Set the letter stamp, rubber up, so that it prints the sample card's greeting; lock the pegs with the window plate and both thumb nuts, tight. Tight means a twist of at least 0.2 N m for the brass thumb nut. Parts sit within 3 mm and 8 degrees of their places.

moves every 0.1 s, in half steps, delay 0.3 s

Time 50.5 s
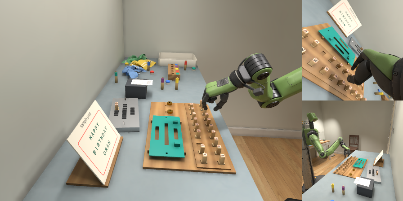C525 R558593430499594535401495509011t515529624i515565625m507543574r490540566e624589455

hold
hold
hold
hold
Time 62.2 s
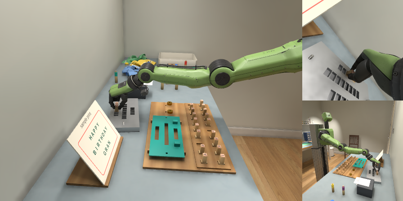C525 R462610463485595529401486495001t515536624i516558625m507545563r490543555e565561442

hold
R498502499
hold
hold
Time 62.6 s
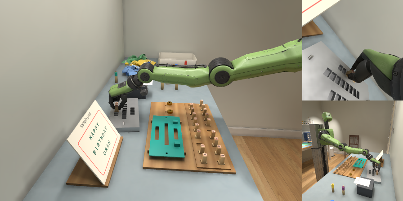C525 R462610464486595529401486495001t515536624i516558625m507545563r490543555e565560442

hold
Rt501507498i501493498
Rt500501500i500499500
Rt500498500i500501500
R499498502t500497500i500502500
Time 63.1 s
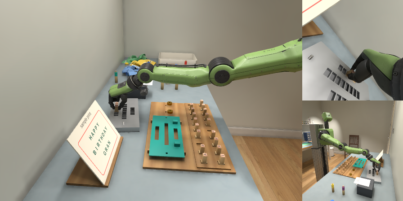C525 R462610463486595529401486495001t515536624i516558625m507545563r490543555e564560442

R499484502t500496500i499503500
R500466500t500495500i499505500m500500502r500499503
R507448500500504500500m500501504r500499505
R513438503496508499500m500500505r500499505
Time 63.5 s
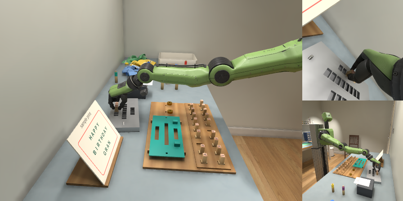C525 R462610463486595529401486495005t515533625i516560626m507545563r490543555e564560442

R528444506494512498500m499498507r500499505
R544458509494514498500r500499505
R560474511494516498500m500499504r500499504
R570482514494520498500r500499503
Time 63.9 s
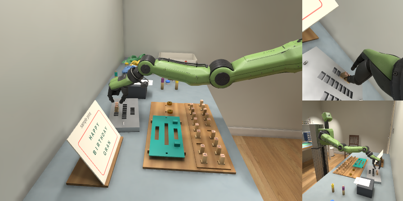C525 R463601464486595528401486498012t515529625i515565626m507545567r490542560e565562443

R582488515494522495500m500500502
R591494517494524495500
R599498519495526496500
R607500519495528496500m500501501
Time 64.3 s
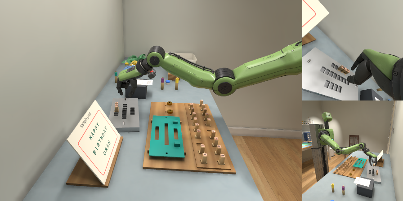C525 R474594466491596525401487511011t515528625i515566626m507543573r490541565e572573448

R608500520496528495500
R608502520498528493500
R604502519499528492500
R601500520500528493500
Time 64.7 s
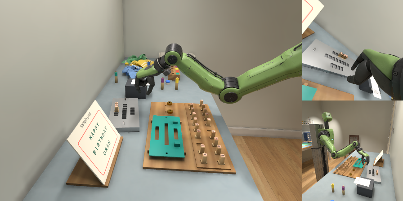C525 R495593469497597523405490529011t515528625i515566626m506543574r490540566e583585455

R592500518500526493500
R577500514500522493500
R545500510502514494500
R516500505
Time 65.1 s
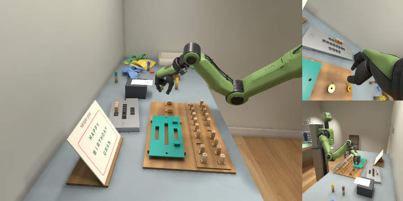C525 R517593473504597522412493547012t515528625i515566626m507544574r490540566e595590464

hold
hold
R500500500 B499500501
B494500508
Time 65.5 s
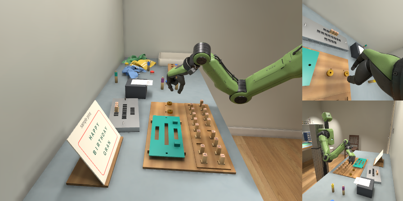C525 R528593475509597522417495556012t515528625i515566626m507544574r490540566e600591469

B484500521
B472499536
R504496498 B461498550
R502498497 B452497562
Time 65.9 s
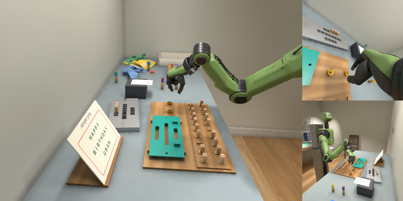C525 R528593474510597522417496556012t515528625i515566626m507544574r490540566e600591468

R501500498500498500500 B446497569
R501500498 B442496573
B441496575
B442496573
